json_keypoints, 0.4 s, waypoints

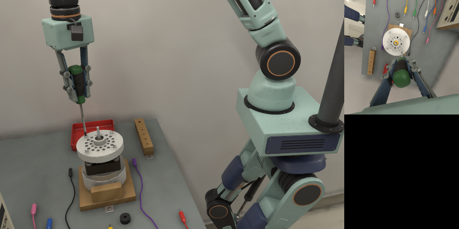R 569 88 297, 0 1 -100, 76 65 1, 26. Base. Camera 385 810 642, -6 -86 -51, -100 7 0
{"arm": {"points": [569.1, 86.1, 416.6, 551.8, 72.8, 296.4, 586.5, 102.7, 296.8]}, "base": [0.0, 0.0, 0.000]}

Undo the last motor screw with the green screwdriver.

{"arm": {"points": [571.4, 87.3, 418.5, 561.2, 89.8, 298.6, 580.9, 86.2, 298.5]}, "base": [0.1, -0.1, 0.000]}
